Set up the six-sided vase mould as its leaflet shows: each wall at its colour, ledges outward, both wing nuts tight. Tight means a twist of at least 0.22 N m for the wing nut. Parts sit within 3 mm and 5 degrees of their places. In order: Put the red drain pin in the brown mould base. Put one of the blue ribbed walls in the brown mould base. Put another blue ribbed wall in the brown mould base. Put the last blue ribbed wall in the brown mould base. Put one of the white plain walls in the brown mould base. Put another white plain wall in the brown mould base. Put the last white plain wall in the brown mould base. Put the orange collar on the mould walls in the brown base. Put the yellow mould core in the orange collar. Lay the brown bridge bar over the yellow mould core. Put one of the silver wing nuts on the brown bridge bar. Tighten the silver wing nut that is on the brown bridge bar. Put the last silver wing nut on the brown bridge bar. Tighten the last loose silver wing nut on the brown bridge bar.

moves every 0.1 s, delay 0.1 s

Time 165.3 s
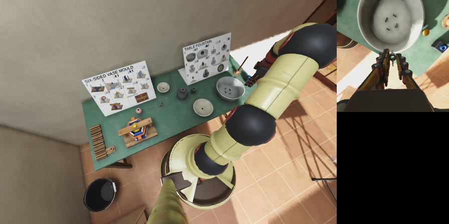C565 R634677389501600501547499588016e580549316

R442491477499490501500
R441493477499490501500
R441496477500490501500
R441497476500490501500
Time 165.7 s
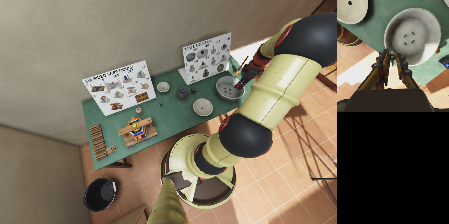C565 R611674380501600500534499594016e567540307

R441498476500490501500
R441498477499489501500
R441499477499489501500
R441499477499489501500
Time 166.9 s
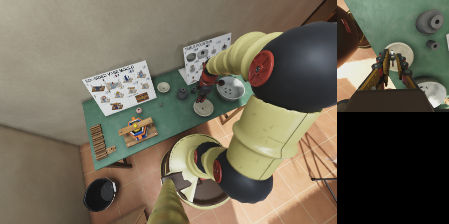C565 R543674353501600500492500600016e542530278

R441499476499490502500
R441499477499490502500
R441499477499490502500
R442499477499491502500
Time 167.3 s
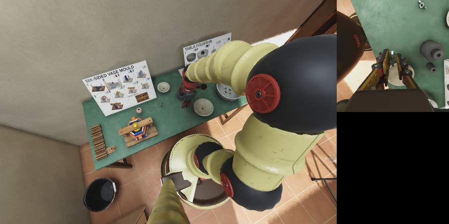C565 R520673344501600501478500598016e539529274

R442499476499491502500
R442499476499491502500
R442499476499492502500
R442499477499493502500
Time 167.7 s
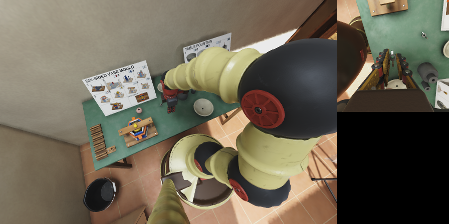C565 R497674335502600501466500594016e535529274

R442499477499493502500
R442499477499493502500
R446500478499494502500
R459505482499495502500
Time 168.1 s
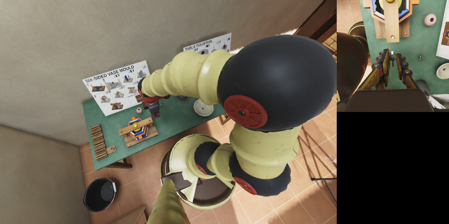C565 R475674326501600501458500591016e528530277

R474509488
R488508494
hold
hold
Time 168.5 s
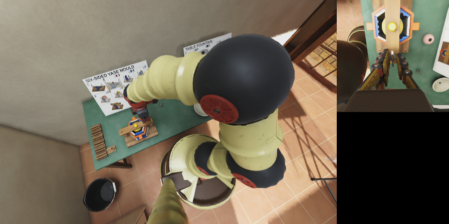C565 R466677322500600500455500589016e524532279

hold
R501498499500499500500
R502499500
R507502503
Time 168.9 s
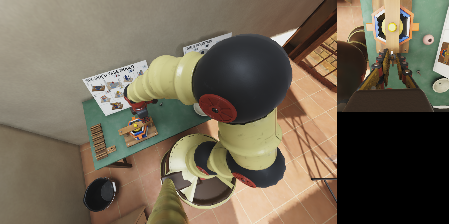C565 R465677322500600500454500589016e523532279

R514507505
R516509506
R515509505
R509508503
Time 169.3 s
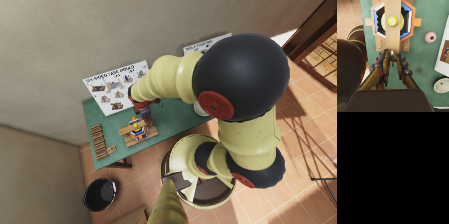C565 R470680324500600499454500589016e523532280

R504508501
R501507500
R501506499
hold
